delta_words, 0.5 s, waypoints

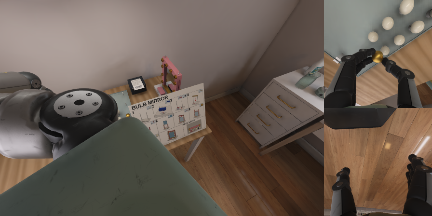R 264 1115 -310, 8 99 -9, 73 0 69, 126, tips 0 -79 143, 23 77 145, 0 78 144, -23 78 145. L -506 615 356, -5 100 3, 91 6 -40, 19, tips 0 17 145, 23 -15 146, 0 -19 147, -23 -80 144. Base. Head 49 53. Camera 1485, 0 80 61, 100 0 0

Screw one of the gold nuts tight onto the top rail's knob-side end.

R right 0 tipaway 0t500499499i500500500m500500500r500500500 L right 80 up 83 away 89 cw 38 close 16t500484494i500512496m500514495r500502501 B500500500 E500500
